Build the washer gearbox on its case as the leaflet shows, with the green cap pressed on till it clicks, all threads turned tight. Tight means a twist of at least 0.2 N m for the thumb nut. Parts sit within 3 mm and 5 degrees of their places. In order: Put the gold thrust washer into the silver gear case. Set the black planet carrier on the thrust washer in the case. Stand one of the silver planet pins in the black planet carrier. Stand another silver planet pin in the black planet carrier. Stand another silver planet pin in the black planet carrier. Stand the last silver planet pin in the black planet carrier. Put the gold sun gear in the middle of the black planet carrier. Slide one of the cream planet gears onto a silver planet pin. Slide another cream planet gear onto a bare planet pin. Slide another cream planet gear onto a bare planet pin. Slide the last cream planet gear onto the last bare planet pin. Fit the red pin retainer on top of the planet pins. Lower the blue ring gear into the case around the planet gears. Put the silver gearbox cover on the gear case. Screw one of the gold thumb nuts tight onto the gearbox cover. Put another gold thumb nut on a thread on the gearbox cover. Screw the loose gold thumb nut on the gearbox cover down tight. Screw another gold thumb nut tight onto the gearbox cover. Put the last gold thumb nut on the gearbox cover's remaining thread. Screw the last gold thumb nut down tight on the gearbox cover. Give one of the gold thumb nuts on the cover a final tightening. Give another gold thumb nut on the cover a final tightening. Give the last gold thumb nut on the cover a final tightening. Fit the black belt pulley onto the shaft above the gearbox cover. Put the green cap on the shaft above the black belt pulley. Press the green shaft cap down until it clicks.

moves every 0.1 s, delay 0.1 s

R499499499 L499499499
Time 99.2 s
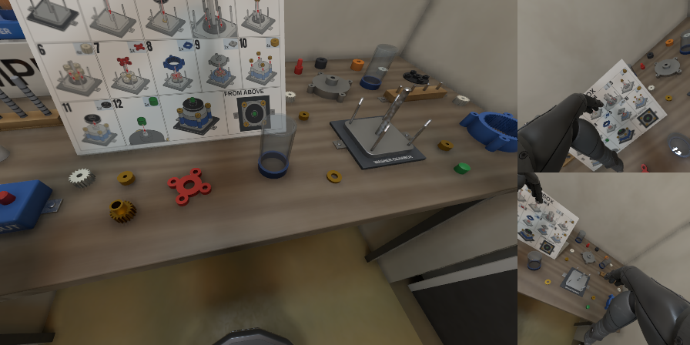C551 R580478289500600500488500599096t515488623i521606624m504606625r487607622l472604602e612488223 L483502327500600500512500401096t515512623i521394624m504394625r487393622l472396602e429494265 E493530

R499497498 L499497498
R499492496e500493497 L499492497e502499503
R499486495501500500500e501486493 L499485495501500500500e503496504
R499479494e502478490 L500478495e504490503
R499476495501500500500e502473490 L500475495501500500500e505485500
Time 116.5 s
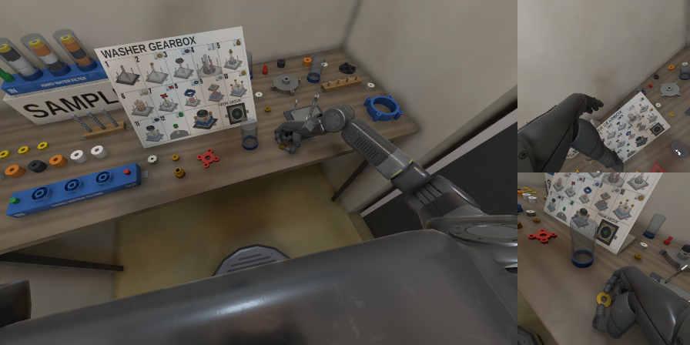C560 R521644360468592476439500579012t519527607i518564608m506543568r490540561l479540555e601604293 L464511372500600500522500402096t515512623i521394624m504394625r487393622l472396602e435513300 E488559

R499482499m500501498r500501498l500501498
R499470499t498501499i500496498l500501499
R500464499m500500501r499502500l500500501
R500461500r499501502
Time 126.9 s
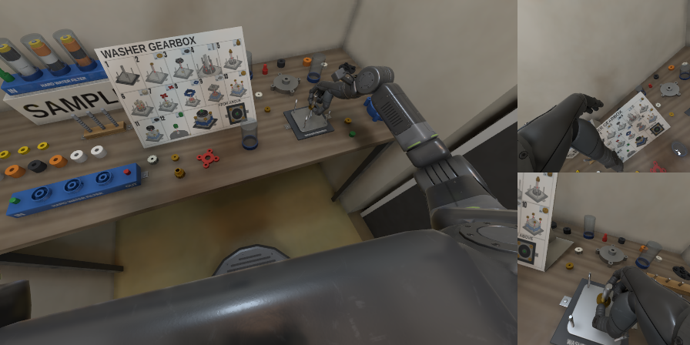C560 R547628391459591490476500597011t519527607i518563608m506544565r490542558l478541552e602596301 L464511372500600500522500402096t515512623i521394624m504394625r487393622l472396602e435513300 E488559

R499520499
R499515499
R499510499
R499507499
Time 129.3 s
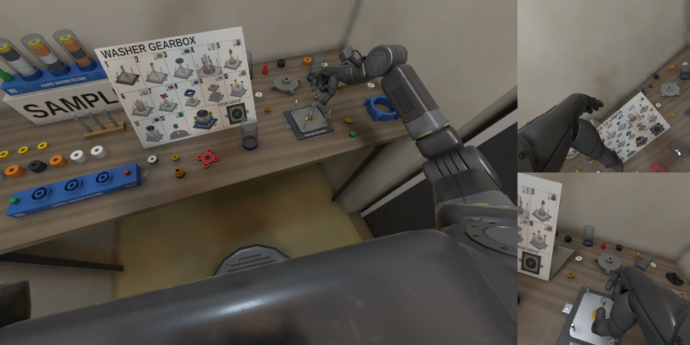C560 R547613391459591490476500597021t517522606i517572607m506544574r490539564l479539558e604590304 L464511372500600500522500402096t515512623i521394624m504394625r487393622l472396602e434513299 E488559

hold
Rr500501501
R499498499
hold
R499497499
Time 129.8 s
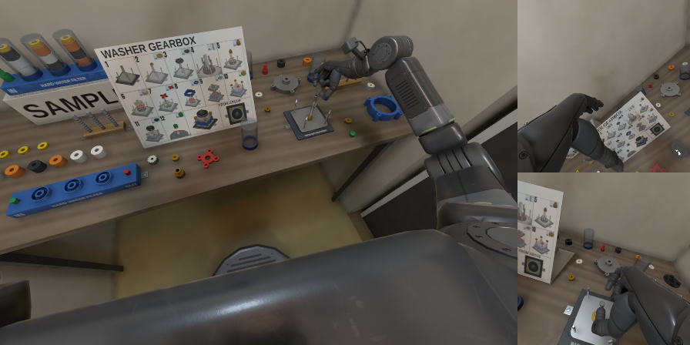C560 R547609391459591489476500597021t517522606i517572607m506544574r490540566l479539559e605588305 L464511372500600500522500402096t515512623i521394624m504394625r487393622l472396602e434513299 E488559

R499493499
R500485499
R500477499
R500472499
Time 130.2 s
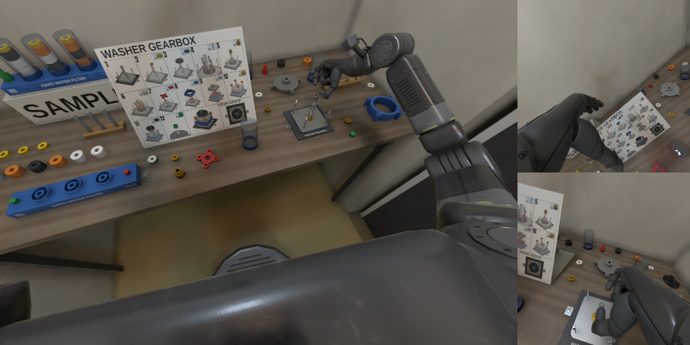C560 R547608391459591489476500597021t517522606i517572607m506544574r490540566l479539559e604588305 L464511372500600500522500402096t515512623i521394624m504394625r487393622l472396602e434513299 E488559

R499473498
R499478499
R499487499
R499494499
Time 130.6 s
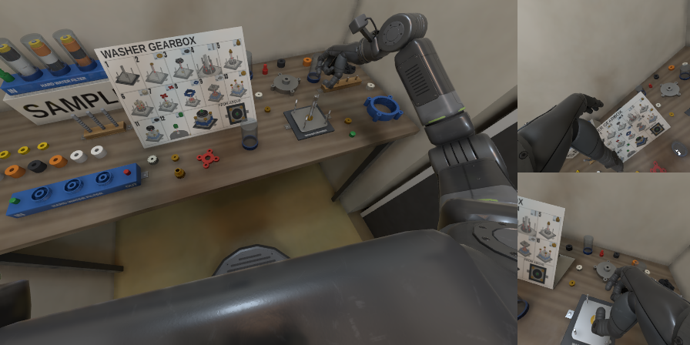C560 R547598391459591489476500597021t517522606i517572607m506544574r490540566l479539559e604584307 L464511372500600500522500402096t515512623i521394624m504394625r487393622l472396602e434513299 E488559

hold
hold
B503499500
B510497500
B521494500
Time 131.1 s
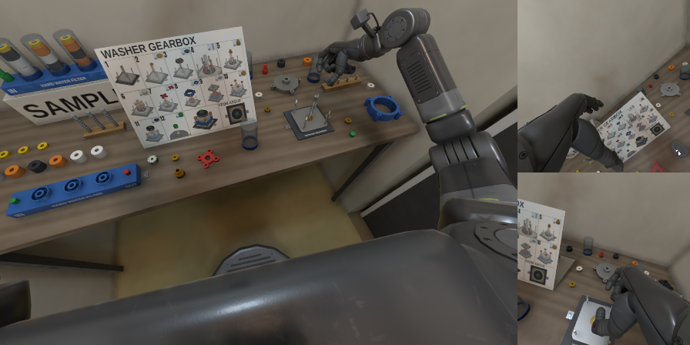C560 R547597391459591489476500597021t517522606i517572607m506544574r490540566l479539559e604584308 L464511372500600500522500402096t515512623i521394624m504394625r487393622l472396602e434513300 E488559

B532492501
B543489501
B550487501
B555485501
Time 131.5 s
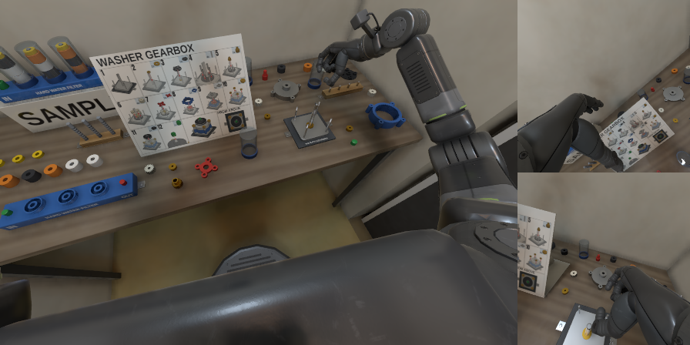C560 R547596392459591490476500597021t517522606i517572607m506544574r490540566l479539559e604584310 L464510373500600500522500402096t515512623i521394624m504394625r487393622l472396602e435513301 E488559

B557485501
B557485501
B554486501
B551486501
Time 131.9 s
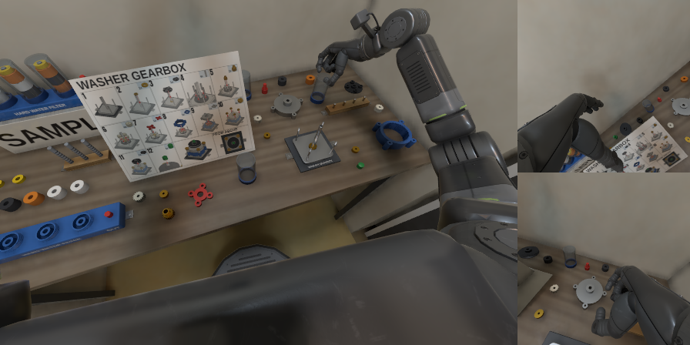C560 R547597391459591489476501597021t517522606i517572607m506544574r490540566l479539559e604584310 L464511372500600500522500402096t515512623i521394624m504394625r487393622l472396602e435513302 E488559

B543488501
B535491500
B524494500
B512497500
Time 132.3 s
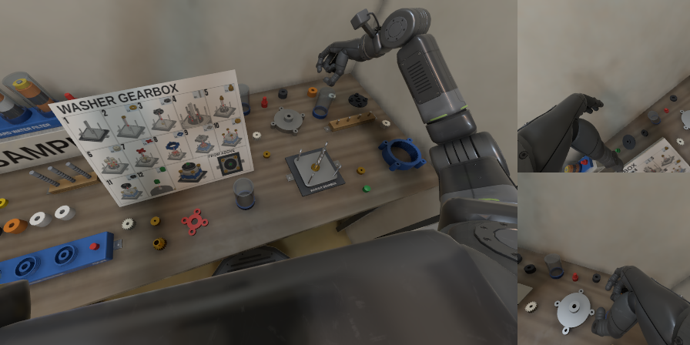C560 R547597390459591489476501597021t517522606i517572607m506544574r490540566l479539559e604584306 L464511372500600499522500402096t515512623i521394624m504394625r487393622l472396602e434513298 E488559

hold
hold
hold
hold
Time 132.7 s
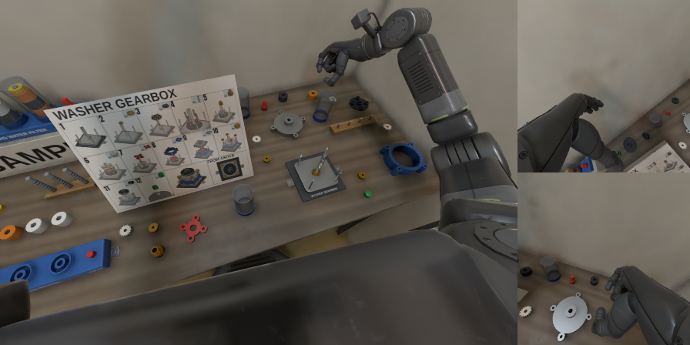C560 R547596390459591490476500597021t517522606i517572607m506544574r490540566l479539559e605584307 L464510371500600500522500402096t515512623i521394624m504394625r487393622l472396602e434513299 E488559

hold
hold
hold
hold
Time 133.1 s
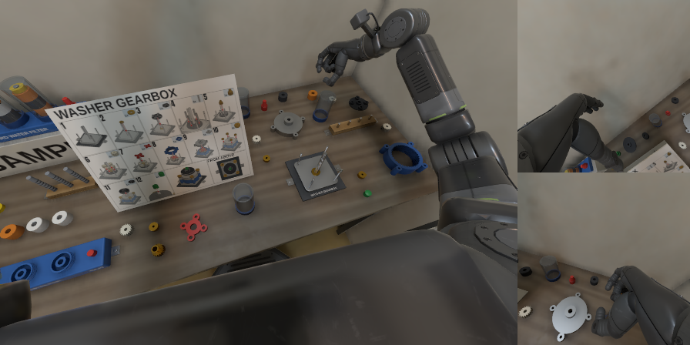C560 R547597391459591489476501597021t517522606i517572607m506544574r490540566l479539559e604584307 L464511372500600499522500402096t515512623i521394624m504394625r487393622l472396602e435513299 E488559

hold
hold
hold
Ri500501501
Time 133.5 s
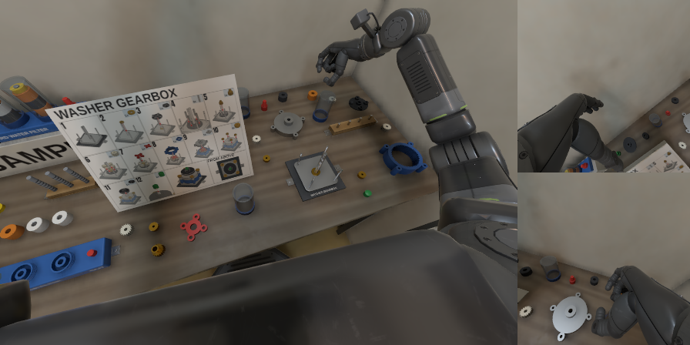C560 R547597391459591489476500597021t517522606i517572607m506544574r490540566l479539559e604584308 L464511372500600500522500402096t515512623i521394624m504394625r487393622l472396602e434513299 E488559

Rt500498505i499504507
Rt501488514i498515515
Rt500476517i498526515
Rt499471510i500524508
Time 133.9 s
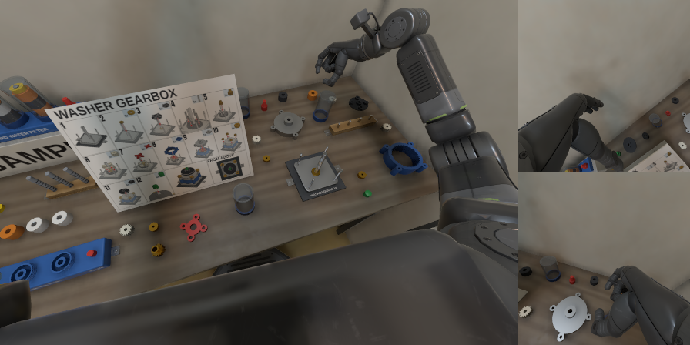C560 R547597391459591489476500597024t517520610i516576613m506544574r490540566l479539559e604584308 L464511372500600500522500402096t515512623i521394624m504394625r487393622l472396602e434513299 E488559

Rt500480502i501512501
Rt498491499i501506498
Rt498496499i500504499
hold
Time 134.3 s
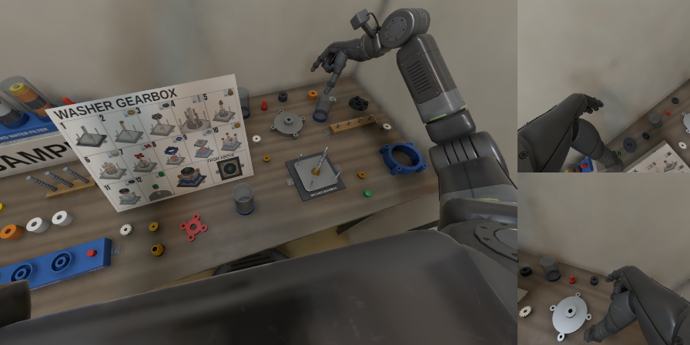C560 R547597391459591489476500597068t517490623i515603624m506544574r490540566l479539559e604584308 L464511372500600500522500402096t515512623i521394624m504394625r487393622l472396602e434513299 E488559

hold
R504500500500504500500t500506502i500492502
R510502502501509500500t500518504i500482505m500500499r500500499
R517504505501516499500t500506501i500495501m500500501r500499500
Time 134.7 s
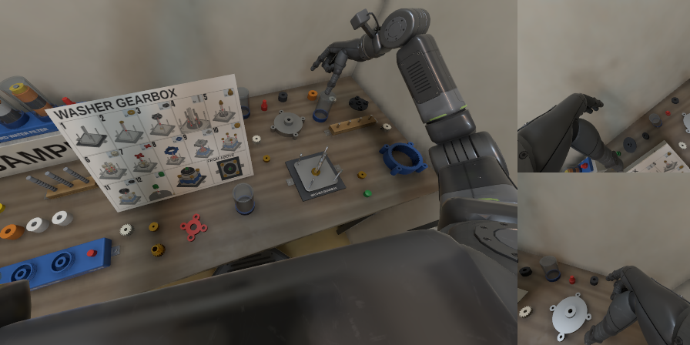C560 R547597391459591489476500597072t515488623i515606624m506544574r490540566l479539559e605584307 L464511372500600500522500402096t515512623i521394624m504394625r487393622l472396602e434513299 E488559

R522506507501522499500t500511502i500489502m500500499r500500499
R529507510500528499500t501521501i501478501m500500497r500500497l500501498
R533509512500531499500t502533499i502469498l501500497
R534510513500532498500t501524499i501480498m500500497r500500497l501501497
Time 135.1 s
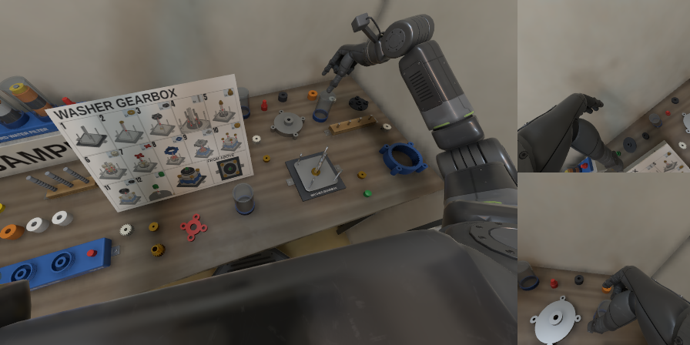C560 R556600395459591502503500600040t515507627i516581629m506544572r490540565l479539559e608584304 L464511372500600500522500402096t515512623i521394624m504394625r487393622l472396602e434513299 E488559

R534511512500533498500t499494498i499511497m500500503r500500502l500500502
R534511513499534498500t499480499i498524499r500500502l500500502
R535510513499534499500t499476499i499526499m500500502
R534510513499534499500t500480499i500520499m500500501r500500502l500500501
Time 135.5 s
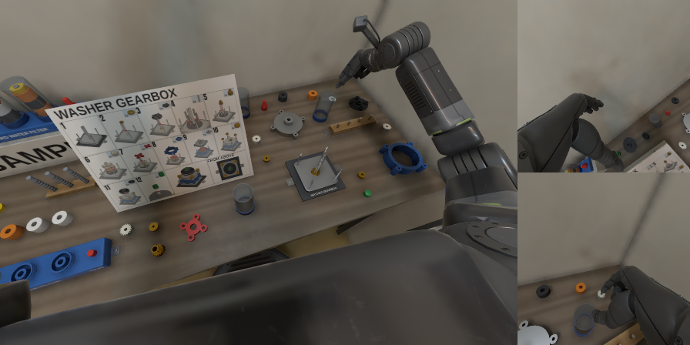C560 R569604401464592518545500589029t515517625i515577627m506544573r490540564l479539558e608586303 L464511372500600500522500402096t515512623i521394624m504394625r487393622l472396602e434513299 E488559

R534511513499534499500t500486499i500513499
R533516513499534498500
R533523514499534498500
R533534514499533499500
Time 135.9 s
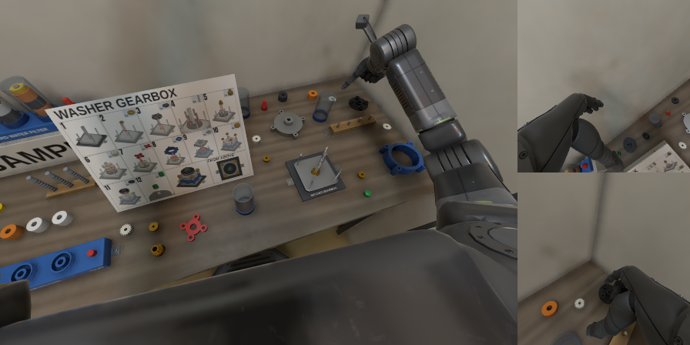C560 R582608406474592529575501566058t515497624i515597626m506544574r490540566l479539559e603588306 L464511372500600500522500402096t515512623i521394624m504394625r487393622l472396602e434513299 E488559

R533540514499533499500
R530541513499530499500
R525536511499526499500
R519527508499520499500
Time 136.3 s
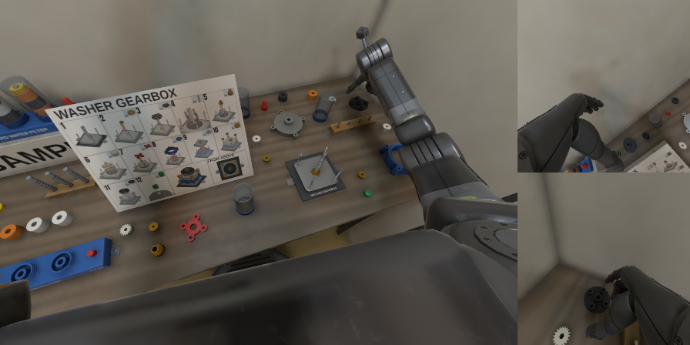C560 R595621413490593535596500527060t515496624i515598625m506544574r490540566l479539559e592590313 L464511372500600500522500402096t515512623i521394624m504394625r487393622l472396602e434513299 E488559

R514520505500515499500
R507509502500508500500
R502503500
R500498499500501500500
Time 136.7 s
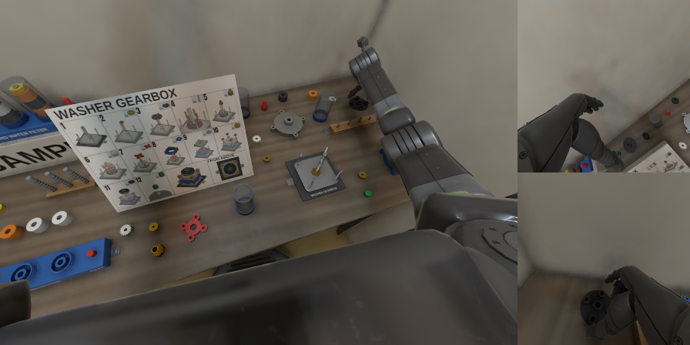C560 R603632416499593536600500502060t515495624i515598625m506544574r490540566l479539559e584588318 L464511372500600500522500402096t515512623i521394624m504394625r487393622l472396602e434513299 E488559

hold
hold
R499503499
R499507499
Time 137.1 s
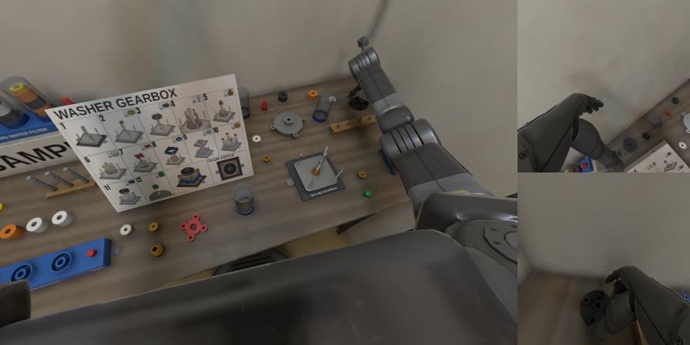C560 R603632416500593536600500501060t515495624i515598625m506544574r490540566l479539559e583588319 L464511372500600500522500402096t515512623i521394624m504394625r487393622l472396602e434513299 E488559

R499512498
R499514498
R499513498
R499510498
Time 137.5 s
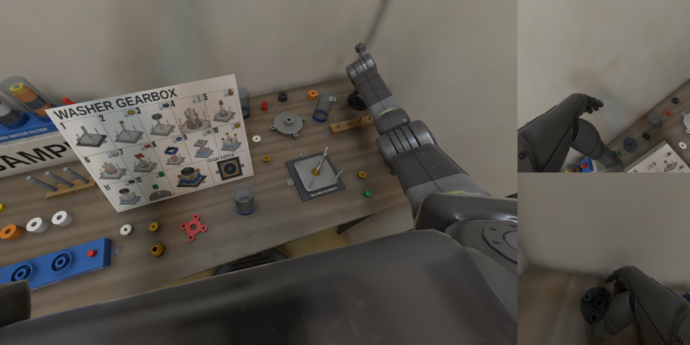C560 R603638416500593535600500501060t515495624i515598625m506544574r490540566l479539559e582589319 L464511372500600500522500402096t515512623i521394624m504394625r487393622l472396602e434513299 E488559

hold
R500501499
R500498499
hold
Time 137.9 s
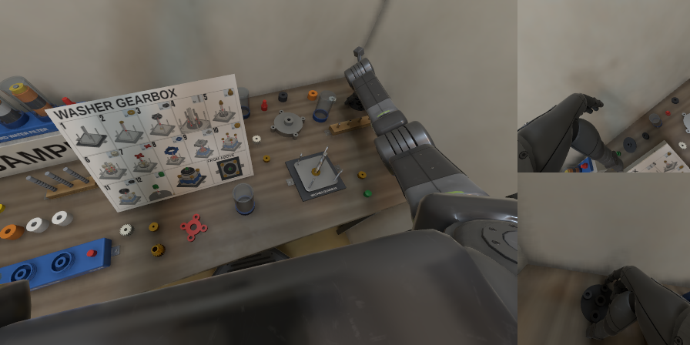C560 R604640416500593536600500501061t515495624i515598625m506544574r490540566l479539559e581589319 L464511372500600500522500402096t515512623i521394624m504394625r487393622l472396602e434513299 E488559

hold
R500499498
hold
R499499499
R499499499
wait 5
Rt500507500i500495500
hold
Ri500495500
Rt500507500i500494500
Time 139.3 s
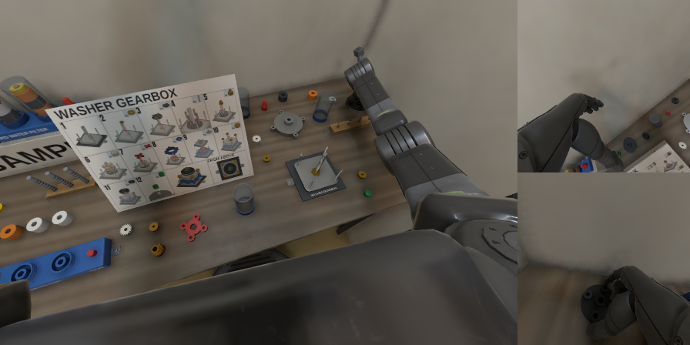C560 R603640416499593536600500501057t515498624i515596625m506544574r490540566l479539559e581589319 L464511372500600500522500402096t515512623i521394624m504394625r487393622l472396602e434513299 E488559

Rt499507500
Rt499507500i500494500
Rt499504501i500497501
Rt500508501i500493501m500500498r500500498l500500499
Rt500510501i500491501m500500497r500500497l500500497
Rm500500497l501500497
Rm500500497r500500497
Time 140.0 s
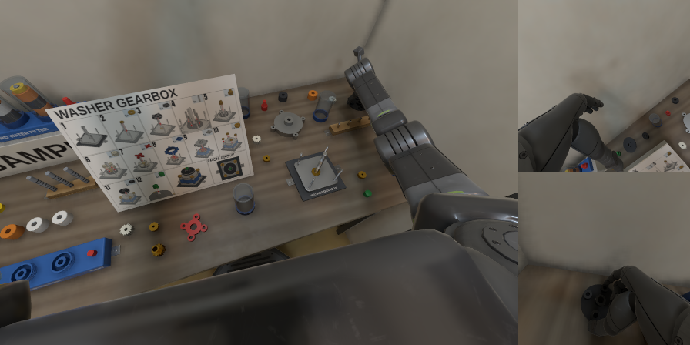C560 R603640416499593536600500501049t516504624i515591626m506544572r490540565l479539558e581589319 L464511372500600500522500402096t515512623i521394624m504394625r487393622l472396602e435513299 E488559

R500501498m500500497r500500497l501501498
hold
Rm500500497r500500497l500500498
Rm500500497l500500498
R500499499
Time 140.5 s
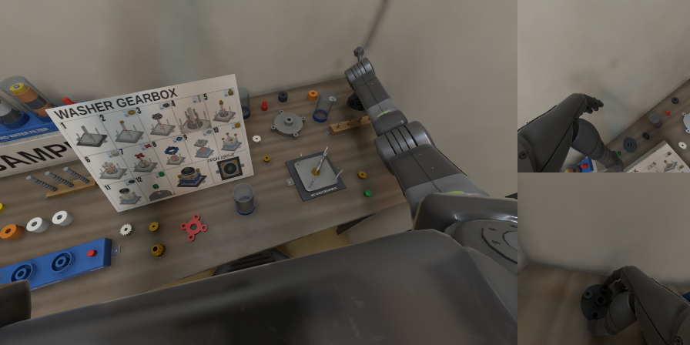C560 R604640416499593536600500501048t516504625i515591626m507544568r491540560l479540554e581589319 L464511372500600500522500402096t515512623i521394624m504394625r487393622l472396602e435513299 E488559

R499491498t499509500m500501498r499501498l500501499
R498482497500498500500e512498496
R495475491501491500500e526504486
R491476484500483500500
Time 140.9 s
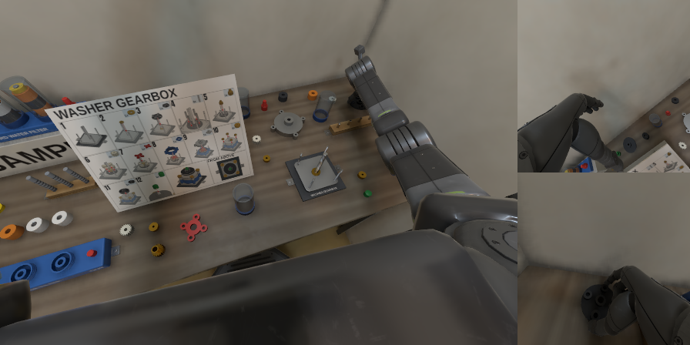C560 R603637416499593536600500502049t515504625i515591626m507545565r490541558l479541553e583589318 L464511372500600500522500402096t515512623i521394624m504394625r487393622l472396602e435513299 E488559

R487480476500475500500t501508500r500502499
R484482473500469500500
R481483471500465500500
R480482471500464500500e545492462
